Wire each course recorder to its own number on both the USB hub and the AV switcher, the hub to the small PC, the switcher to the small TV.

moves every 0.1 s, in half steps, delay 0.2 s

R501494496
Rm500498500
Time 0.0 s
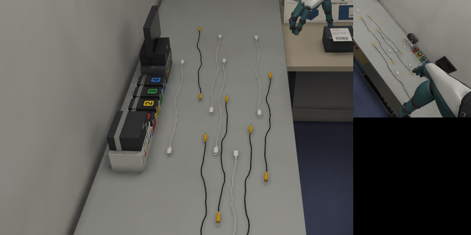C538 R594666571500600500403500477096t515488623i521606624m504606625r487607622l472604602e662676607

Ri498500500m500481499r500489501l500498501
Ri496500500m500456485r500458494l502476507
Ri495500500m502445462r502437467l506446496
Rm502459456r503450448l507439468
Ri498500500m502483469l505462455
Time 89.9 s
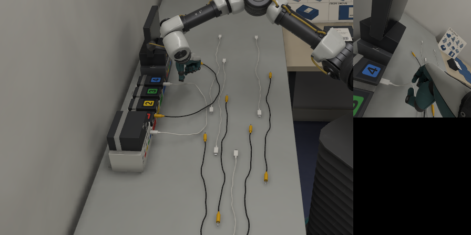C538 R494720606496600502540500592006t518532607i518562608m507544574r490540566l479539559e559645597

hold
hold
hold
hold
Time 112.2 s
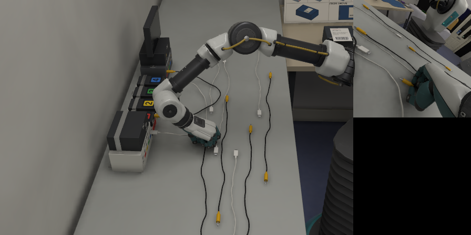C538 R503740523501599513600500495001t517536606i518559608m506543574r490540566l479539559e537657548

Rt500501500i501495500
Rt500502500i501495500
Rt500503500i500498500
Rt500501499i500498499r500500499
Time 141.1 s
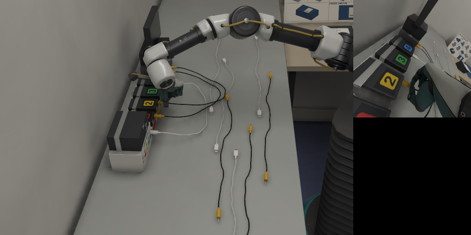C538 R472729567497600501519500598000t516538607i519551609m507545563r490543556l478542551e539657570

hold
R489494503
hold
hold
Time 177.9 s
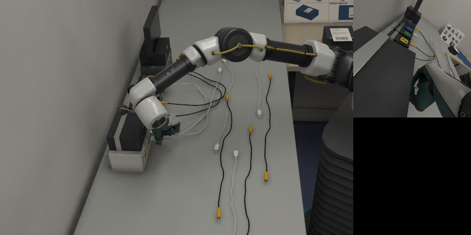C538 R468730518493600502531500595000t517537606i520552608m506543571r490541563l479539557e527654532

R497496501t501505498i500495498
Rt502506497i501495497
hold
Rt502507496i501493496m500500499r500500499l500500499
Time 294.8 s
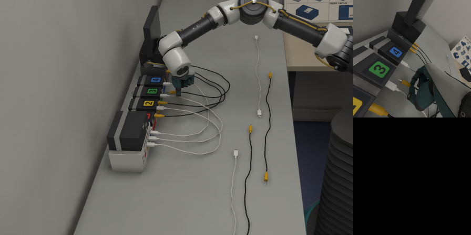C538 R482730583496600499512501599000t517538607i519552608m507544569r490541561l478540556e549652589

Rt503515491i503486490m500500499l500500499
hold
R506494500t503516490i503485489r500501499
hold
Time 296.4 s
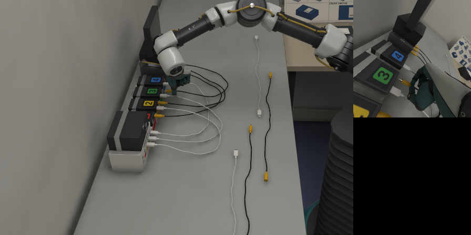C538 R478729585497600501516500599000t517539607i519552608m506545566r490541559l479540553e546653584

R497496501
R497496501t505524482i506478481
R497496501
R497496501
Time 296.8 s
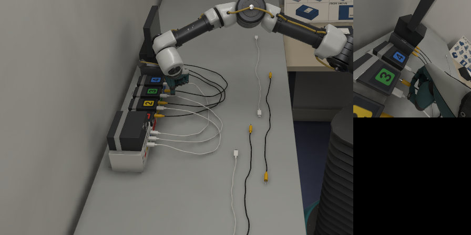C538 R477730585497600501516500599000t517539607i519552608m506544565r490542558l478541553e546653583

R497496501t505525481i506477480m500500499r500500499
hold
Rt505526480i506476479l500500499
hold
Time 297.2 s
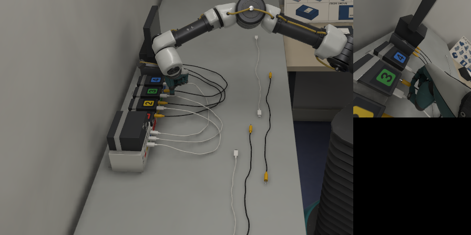C538 R476730585497600501515500599000t517539607i519552608m506544565r490542558l478541553e546654582

Rt505527479i506475478m500500499
Rt506527478i507475477r500501499
R496496501t506527477i507474476
R491494501
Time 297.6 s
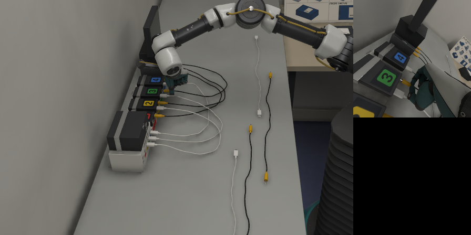C538 R476730585497600501515500599000t517539607i519552609m506544564r490543557l478541552e546654582

R489494501t506528476i507473474r500500499
R487494500
R487496500t507529475i508472473m500501499l500501499
R487496500
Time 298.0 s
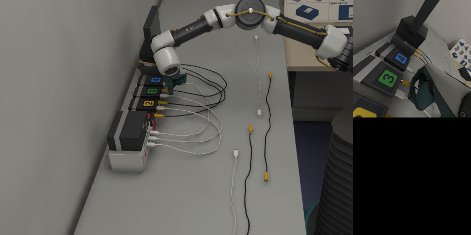C538 R475729585497600501516500599000t515540607i519553609m506545564r490543556l478541552e545654580

hold
R491496501
R491496501
hold
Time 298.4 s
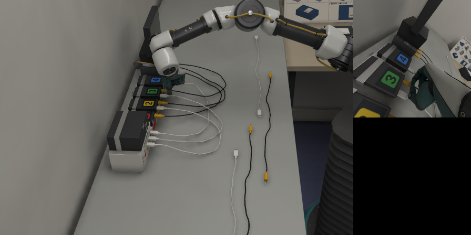C538 R474729585497600501516500599000t515541607i519553609m506545563r490543556l478542551e544655579

R489496501
hold
hold
R498496499500500500500
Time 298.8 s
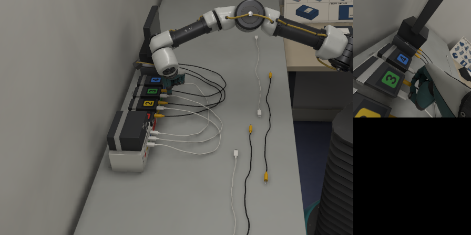C538 R474729585497600501516500599000t515541607i519554609m506545563r490543556l478542551e544656578

hold
R500494500t506521483i506478481m500500502r500499502l500499501
R502494501t504505496i502494493m500498507r500497504l501498505
Rt502493499i499507498m500499507r500498508
R503496499t503491501i499509499m500499504r500499507
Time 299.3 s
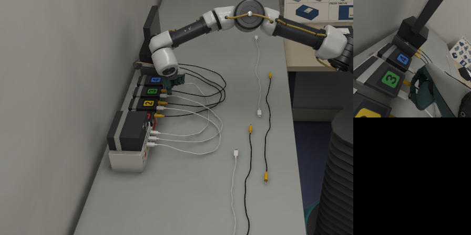C538 R474729585497600501516500599000t515541607i519553609m506545564r490542557l478541552e544655579

R504494499t502490501i498509500m500500502l500500502
Rt502493501i499505501m500500502r500500502l500500502
R508494501t502494501i500501501m500500502r500500502
R507492498i500499500m500500502r500500501l500500502
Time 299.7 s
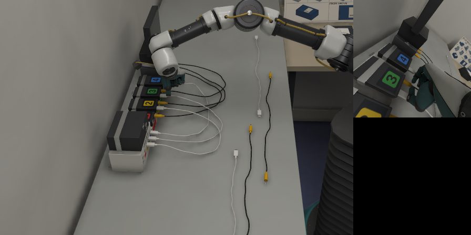C538 R474729585497600501516500599007t517532606i518563608m506544570r490540565l478540557e544654580

R507484498m500500502
R511474499t500500499m500500502
R521458499t499502500i500499500m500500502l501499501
R530448499t499503500
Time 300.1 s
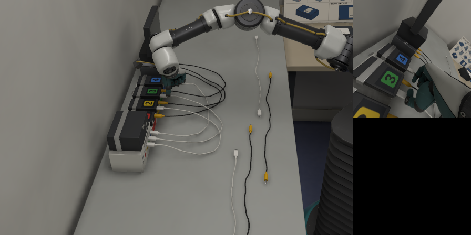C538 R474728585497600501516500599010t519528607i518563608m506544573r490540566l478540559e545653580

R526458498t499503500
hold
hold
hold
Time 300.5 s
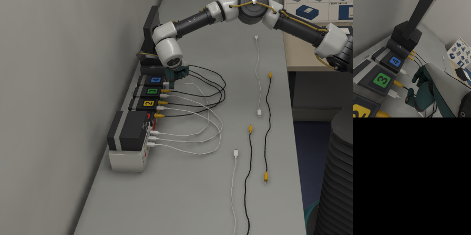C538 R478720584497600501516500599006t517532606i518562608m506543574r490540566l479539559e548649585

hold
R525494489500514500500t500498500i500501500
R548492475500528500500
R568498459500544500500i500501500
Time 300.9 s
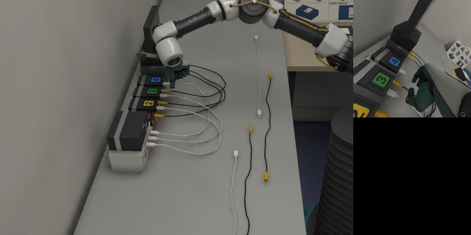C538 R479720584497600501519500598006t517532606i518562608m506543574r490540566l479539559e548649584

R577504449500556500500
R582510447500562500500
R582512447498562499500
R582516447498562499500
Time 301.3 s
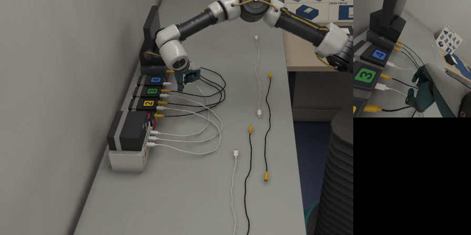C538 R491721576497600502547500588008t517530606i518563608m506544574r490540566l479539559e549648584

R582516447498562499500
R582516449498562499500
R579516450498562499500
R577518449498562499500
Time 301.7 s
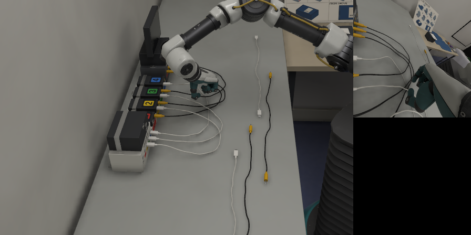C538 R508725564498600503582500558008t517530606i518563608m506544574r490540566l479539559e549649586

R575520449496560499500
R575522449496560499500
R573522450498558499500
R565520456498552499500
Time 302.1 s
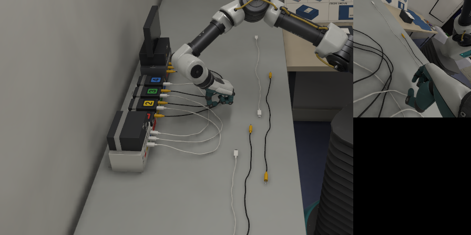C538 R521729555499600503597500525008t517530606i518563608m506544574r490540566l479539559e551652593

R551518466498540499500
R530510480498522499500
hold
R503498499497502501500
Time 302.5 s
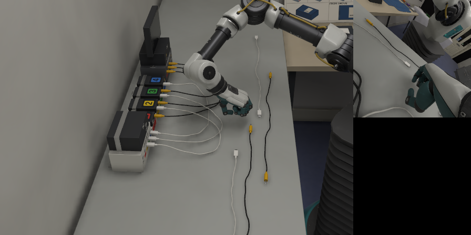C538 R532733547500600503600500494008t517530606i518563608m506544574r490540566l479539559e552658600

hold
hold
hold
hold
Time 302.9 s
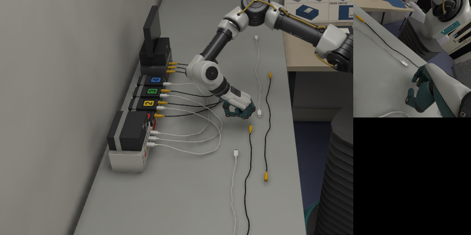C538 R533733547500600502600500492008t517530606i518563608m506544574r490540566l479539559e552659601

hold
R502498501
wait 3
B502502500
B509507500
B519515499
B530524499
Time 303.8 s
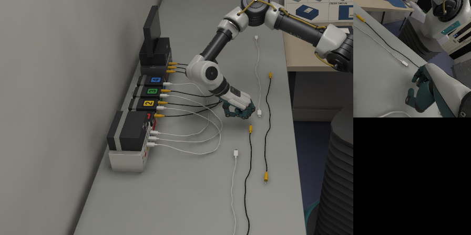C538 R533734546500600501600500492008t517530606i518563608m506544574r490540566l479539559e552659599

B538531499
B544535500
B547537499
B546536499
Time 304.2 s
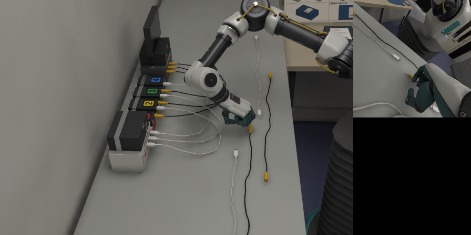C538 R531733530500600502600500492008t517530606i518563608m506544574r490540566l479539559e550658581

B543534499
B537529500
B530523499
B520516499
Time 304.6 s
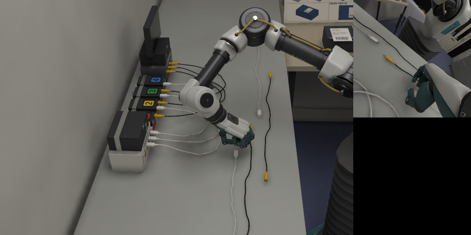C538 R526734505500600502600500491008t517530606i518563608m506544574r490540566l479539559e546659559

B510508500
hold
hold
hold
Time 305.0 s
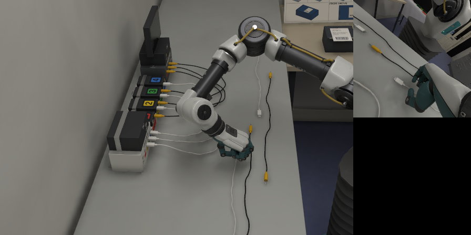C538 R525734498500600502600500491008t517530606i518563608m506544574r490540566l479539559e546660553

hold
hold
hold
hold
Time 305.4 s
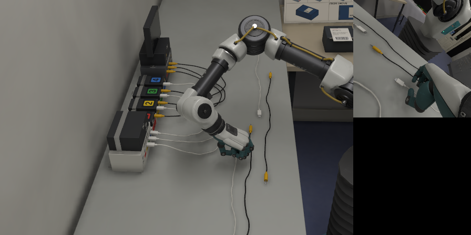C538 R526734499500600502600500491008t517530606i518563608m506544574r490540566l479539559e545659552

hold
hold
hold
hold
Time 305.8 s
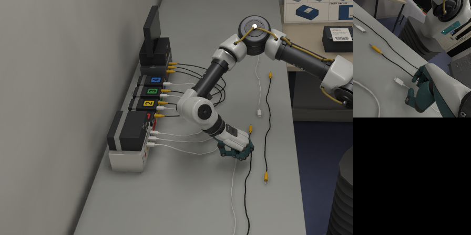C538 R526734498500600502600500491008t517530606i518563608m506544574r490540566l479539559e545659553

R504510508500504500500
R503524516500506500500
R503532518
R501528511500502500500
R503516503
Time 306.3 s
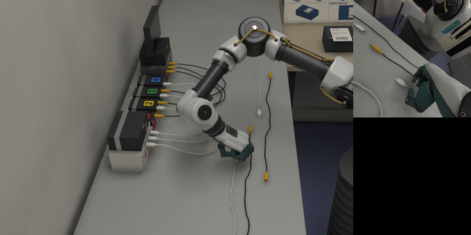C538 R526738501500600501599500489008t517530606i518563608m506544574r490540566l479539559e546663555

hold
hold
Rt500505500i500495500
hold
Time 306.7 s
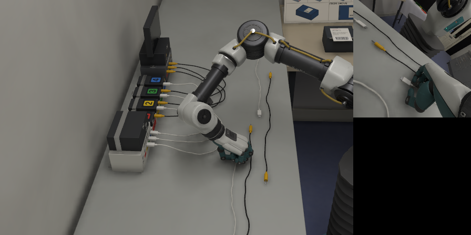C538 R526740501500600502599500488008t517530606i518563608m506544574r490540566l479539559e545664555

R502498501
Rt500502500i500495500
hold
Rt500502500i500495500
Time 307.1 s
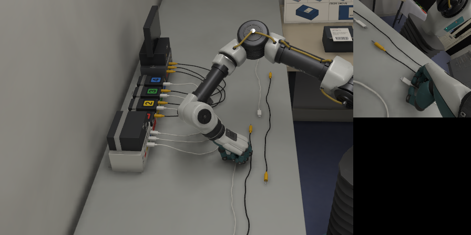C538 R526740501500600501599500488001t517535606i518559608m506544574r490540566l479539559e545664555

Rt500502500i500495500
Rt500503500
Rt500498500i500500501
Rt501504498i501496498m500500499r500500499l500500499
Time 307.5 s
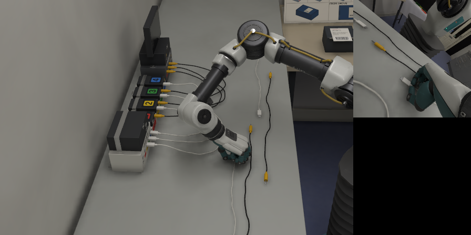C538 R526740501500600502599500488000t517537607i519553608m506543574r490540566l479539559e545664555

Rm500500498r500500498l500500498
Rm500500497r500500497
Rm500500497l500501498
Rr500501498
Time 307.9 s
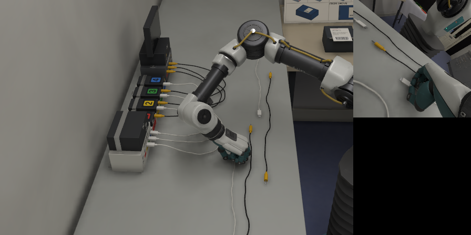C538 R526740501500600502599500488000t518537606i519552607m506544572r490540564l479539558e545664555

hold
Rm500500499
R502494501
R502488501m500500501
R498476506500494500500i500496498
R491460514500480500500
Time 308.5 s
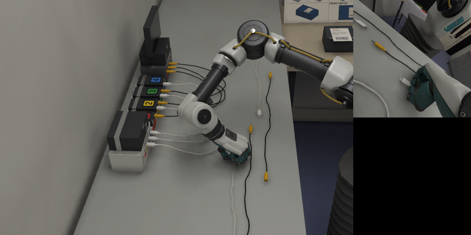C538 R525740501500600502599500488000t518537606i519552608m506544570r490541562l478540556e545664555

R478450529500464500500
R468450540498448499500
R459458548498438499500
R452464552498434499500
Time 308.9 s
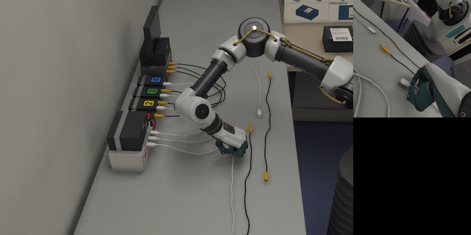C538 R522733505500600501600500505000t518537606i519552608m506543571r490541562l478540556e546659553

R449472553498434499500t500504498i501496498
R447478552498434499500t500505498i501495498
R445484554498434499500t500506497i501495497
R439488554499434497500i501494497m500500499
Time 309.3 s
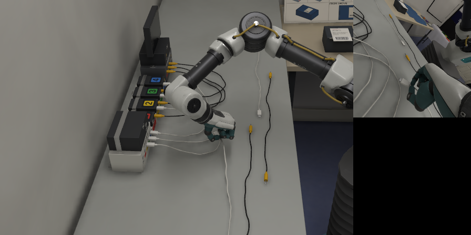C538 R512727515501600499588500548000t518537606i519552608m506543571r490541562l478540556e545653549

R434494554501434498500t501507496i501493496
R430498553500434500500t501508496
R426504554500434500500t501509496i502492495
R417510555500434500500
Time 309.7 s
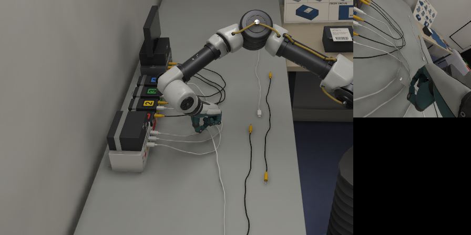C538 R500725526503600498558499581000t517538606i519552608m507543570r490541562l478540556e545651546

R419514549501442498500t501510495i502491494r500500499l501500499
R427516537500456500500t501511494i502490493m500500499
R450512524500474500500
R475506511501488503500t501512493i502489492
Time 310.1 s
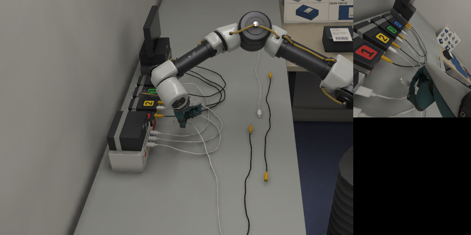C538 R482728537506600499518500598000t517538607i519552608m507543570r490541562l479540556e543652544

hold
Rt502513492i502487491m500500499r500500499l500500499
Rm500501498r500501498l500500498
Rt502514491m500500497r500500497
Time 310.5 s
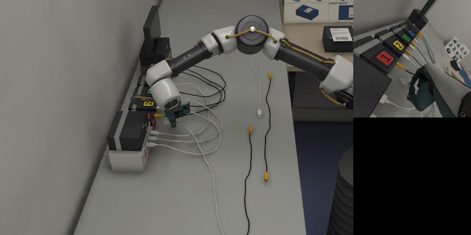C538 R479729538506600500513499599000t517538606i520552608m507543569r490541561l479540555e542653542

Rt502515491i503486490m500500497l500501498
Rm500500497r500501497l500501498
hold
hold
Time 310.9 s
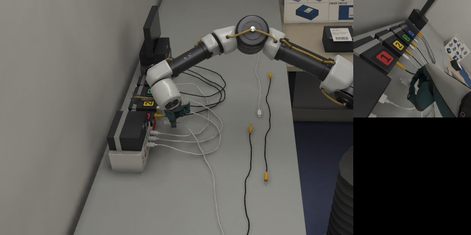C538 R479730538505600500513499599000t517538606i519552608m507544565r490541558l478541553e542653542

Rt503515491m500501498r499501499l500501499
hold
R504494499
hold
hold
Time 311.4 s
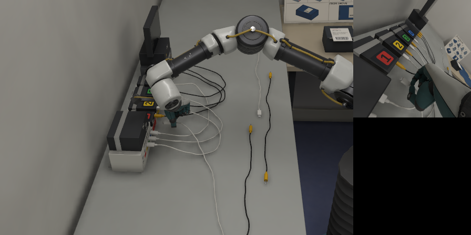C538 R479729538505600500513499599000t517538606i519552609m507545562r490543556l478542551e542653542

hold
R491496503494498500500
R479494508489496501500
R475494511487496502500
R480494510489496503500
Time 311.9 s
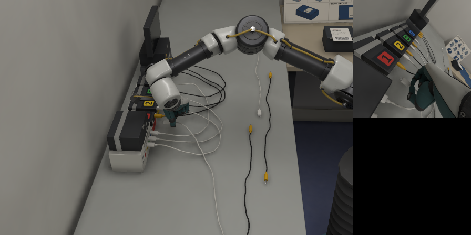C538 R477729539505600496512503599000t517538606i519552609m507545562r490543556l478542551e542653542

R484496505
R489496503
R494496498
R500494500499500502500
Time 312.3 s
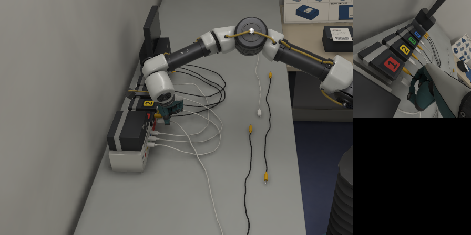C538 R473729540505600491510508599000t517538606i519552609m507545562r490543556l478542551e541654542

hold
hold
hold
R503498499
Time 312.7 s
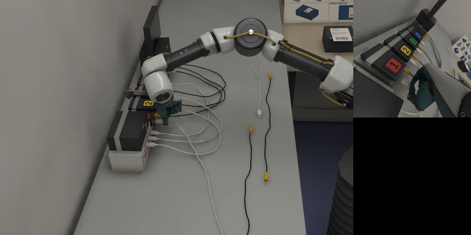C538 R472729540504600491510508599000t517538606i519552609m507545562r490543556l478542551e541654542

R502498501503500499500
R499496502
hold
R500496500
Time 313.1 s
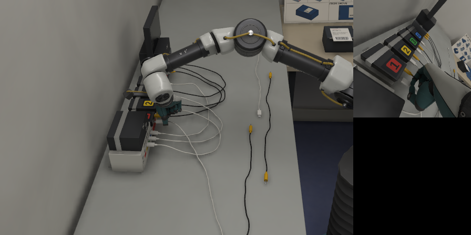C538 R472729540505600492510507599000t517538606i519552609m507545562r490543556l478542551e541655540

R500496500
R497496501
R497496501
Rt503518489i504483487
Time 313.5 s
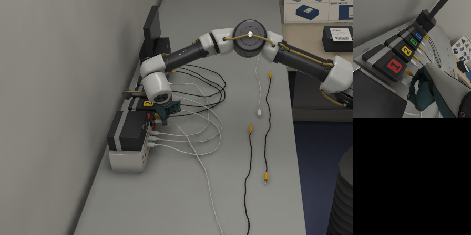C538 R471729540505600492510507599000t517538606i519552609m507545562r490543556l478542551e540655539

Rt504521486i505480484
Rt505523483i506478481
Rt505526480i506476478
Rt506528477i507474475
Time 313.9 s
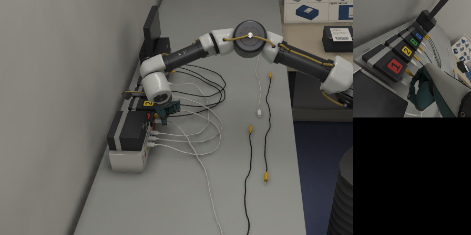C538 R471729540505600492510507599000t517539607i519552609m507545562r490543556l478542551e540655539

R497496501t506529475i507473473
R494496500
R491496501r500500499
R489494501499500502500
